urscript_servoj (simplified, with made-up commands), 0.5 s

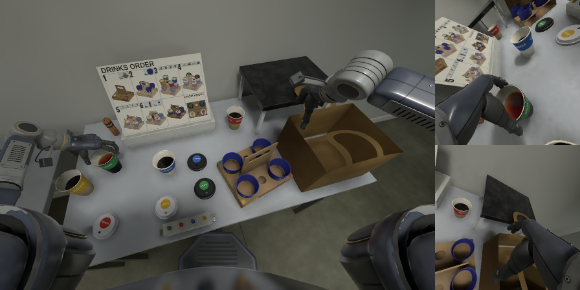R joints 67 99 -87 109 67 -70 60, 501 -279 322, -1 0 -100, 98 -20 -1, 96, tips 15 -12 123, 23 106 124, 6 106 126, -10 40 66, -21 39 59. L joints 74 63 -76 48 98 -81 -92, 456 484 107, 0 0 -100, -51 86 0, 96, tips 15 10 124, 23 -103 125, 6 -103 125, -10 -40 66, -21 -39 60. Torso joints 671. Base. Head 0 56. Camera 104 1 720, 56 0 -83, 0 -100 0
right: servoj([1.1614, 1.7204, -1.5218, 1.9104, 1.1779, -1.2156, 1.0540])
right: rq_move(0)
right: set_thumb([0.015, -0.012, 0.123])
right: set_index([0.023, 0.106, 0.124])
right: set_middle([0.006, 0.106, 0.126])
right: set_ring([-0.010, 0.040, 0.066])
right: set_little([-0.021, 0.039, 0.059])
left: servoj([1.2860, 1.0912, -1.3180, 0.8369, 1.7040, -1.4164, -1.6084])
left: rq_move(0)
left: set_thumb([0.015, 0.010, 0.124])
left: set_index([0.023, -0.103, 0.125])
left: set_middle([0.006, -0.103, 0.125])
left: set_ring([-0.010, -0.040, 0.066])
left: set_little([-0.021, -0.039, 0.060])
set_torso([0.671])
set_base([0.000, 0.000, 0.0000])
set_head([-0.0004, 0.9775])

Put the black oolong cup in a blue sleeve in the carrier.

right: set_thumb([0.015, -0.013, 0.123])
right: set_middle([0.006, 0.106, 0.125])
left: rq_move(44)
left: set_thumb([0.015, -0.001, 0.124])
left: set_index([0.023, -0.096, 0.125])
left: set_middle([0.006, -0.093, 0.125])
left: set_little([-0.021, -0.040, 0.060])
set_base([0.000, 0.000, -0.0002])
